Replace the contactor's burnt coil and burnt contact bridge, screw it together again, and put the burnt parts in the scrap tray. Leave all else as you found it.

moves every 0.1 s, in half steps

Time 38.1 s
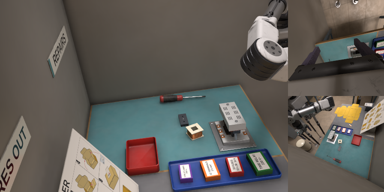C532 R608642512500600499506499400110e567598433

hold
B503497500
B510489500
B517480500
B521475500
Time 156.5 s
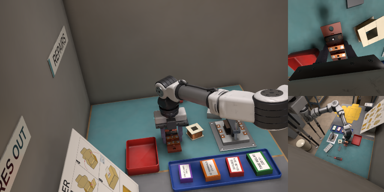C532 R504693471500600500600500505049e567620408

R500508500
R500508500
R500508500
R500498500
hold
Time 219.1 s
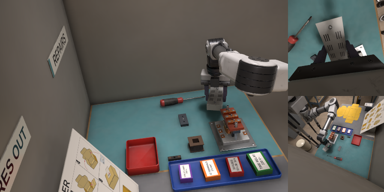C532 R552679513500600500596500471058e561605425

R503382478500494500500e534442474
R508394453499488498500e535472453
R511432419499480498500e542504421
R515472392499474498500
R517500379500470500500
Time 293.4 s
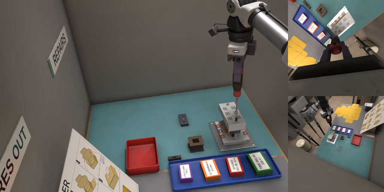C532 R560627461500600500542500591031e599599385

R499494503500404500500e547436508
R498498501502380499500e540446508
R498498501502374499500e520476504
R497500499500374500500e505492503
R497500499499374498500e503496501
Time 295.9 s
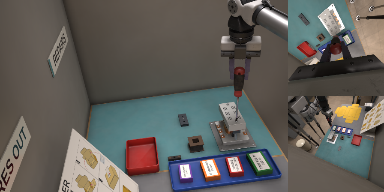C532 R560627460499600500594500466031e605592386

R496510499500618500500e467548494
R496510499500624500500e473538496
R496510499500626500500e487522498
R496510499500626500500e497510497
R496510501500626500500e503500497
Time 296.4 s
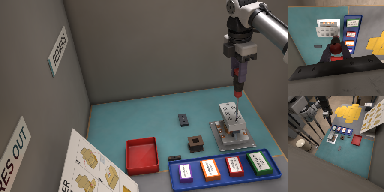C532 R560627460500600500516500401031e600599385

R496510501500618500500e501502497
R498510501500578500500e501504497
R498510501e501504497
hold
hold
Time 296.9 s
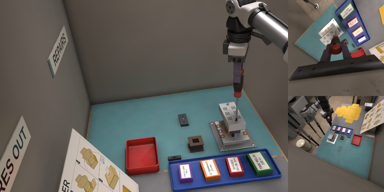C532 R559627460500600499462499407031e600598385

R498510501502534499500e505502496
R498510501502568499500e497510497
R499510503500584500500e499504498
R499510503501584502500e493514498
R499510503502586499500e497508499
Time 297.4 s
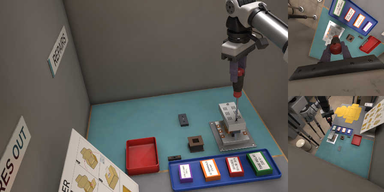C532 R559627460500600499423499436031e600598385

R499510503502586499500e497510497
R499510503502586499500e501502497
R499510503500584500500e493512498
R499510503500568500500e495512497
R499510503502548499500e503502497
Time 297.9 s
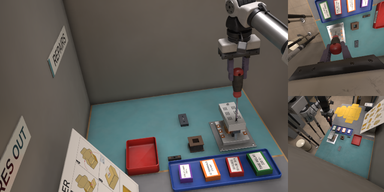C532 R559627461500600499400500497031e599599386

R498500501500500500500e500500500
hold
hold
R500500500500500500500
hold
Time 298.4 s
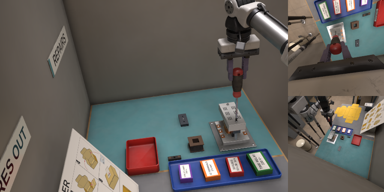C532 R559627461500600500400500497031e599599386

hold
R500494500
R500486500
R497486522500486500500
R492492553498468501500
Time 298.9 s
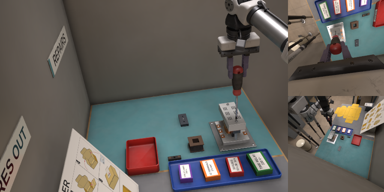C532 R559625462500600500400500493031e598597387

R484498587496450499500e453444563
R478500612493436498500e425452587
R471502625490430495500e402470607
R468504628489430493500e395488622
R461506626486432490500e397508630
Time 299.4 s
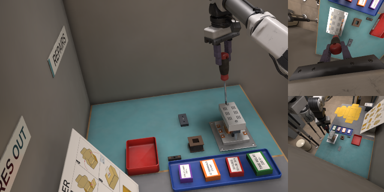C532 R553625486504600494414500448031e579587410

R455512622485432486500e414508637
R448524618483432480500e433508637
R441534611484434478500e447514635
R434546601487434473500e450536625
R429558592490434470500e453556616
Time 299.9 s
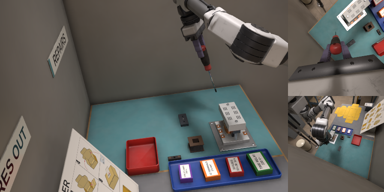C532 R539632519529595488464500407031e561591445

R428574578493436465500e457576602
R430588565496440461500e464590589
R440592549499446465500e473588567
R454590532501456470500
R471576516502472480500
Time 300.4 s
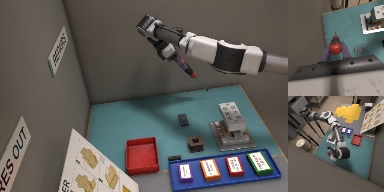C532 R523652535558581507513499401031e553611467

R487558504503488491500
R496534501501496497500
hold
hold
hold
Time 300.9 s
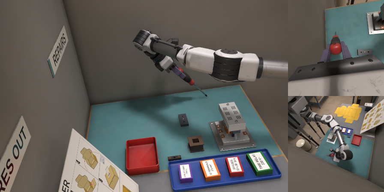C532 R522660535561579511519499402031e552617467

R482518495501500508509
R462538493499500515500
R446560490495500525500
R442576489491500532500e499506504
R446584490493500536500e499502490
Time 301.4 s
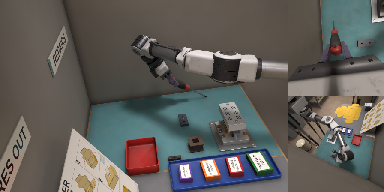C532 R512671534549587509519500402032e552620469

R453580492494500533509
R466570492497500528500
R477558495497500522500
R487544498497500518500
R491538499496500514500
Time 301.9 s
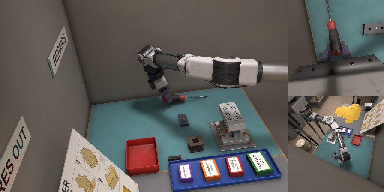C532 R505688532528596505519500402032e551622465

R493534498497500511500
R496530499499500511500e498500492
R498518501e499494496
Re500494500
hold
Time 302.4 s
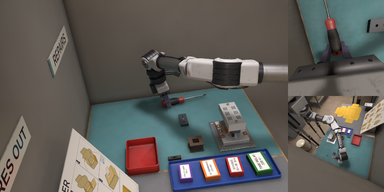C532 R503693532521598504519500402032e551622463

hold
hold
R500500500
hold
hold
hold
R500500500500500500520
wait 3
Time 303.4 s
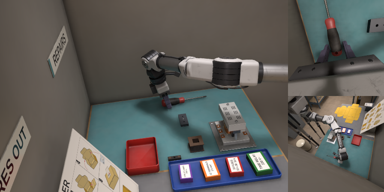C532 R503693532521598504519500402051e551621463

hold
hold
hold
R500478500
R500456500498500501512
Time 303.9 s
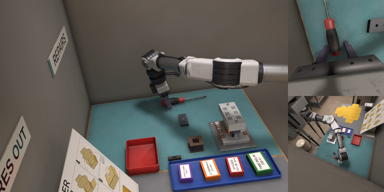C532 R503692532521598504519500402052e551621463

R501436497498498501500
R505432488500494500500
R511438456499476504500e511446436
R522452424498454507500e519434395
R529472396496438508500e531434370
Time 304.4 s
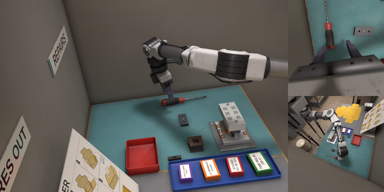C532 R506677524517598506535500406064e553609451

R532490385496432508500e537460362
R535502380494430506500e542488362
R535502380494430506500e549496371
R535500379493430504500e556500381
R534498378493430504500e561504390
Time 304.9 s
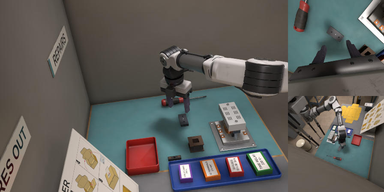C532 R514676494505600508582500443064e565604418

R536502377490430503500e563506402
R535506381490432501500
R530516398492440501500e556508432
R525524416492450501500e545516445
R518526439494466500500
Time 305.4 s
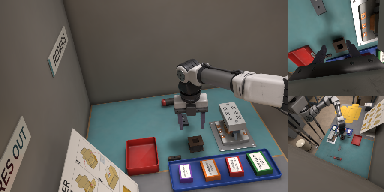C532 R522678468500600503600500492064e580606397

R512522460496478499500
R506514481
R502506493499496498500
hold
hold
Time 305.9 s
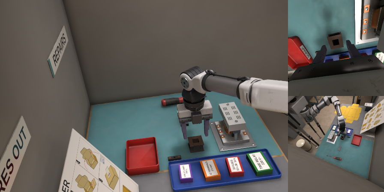C532 R524681460500600500600500506064e583606394

R499518503
R498534501
R500540500
R500536500
R500530500
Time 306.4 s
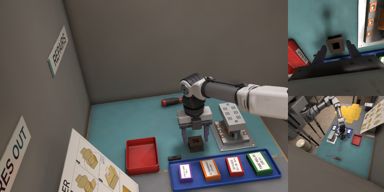C532 R524689461500600500600500506064e582610394

R500526500e496506501
R500516500
hold
hold
R500500500500500500481
hold
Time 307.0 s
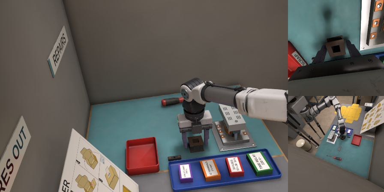C532 R524692461500600500600500506064e581611394

hold
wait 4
R500500500500500500495
hold
hold
R500468500
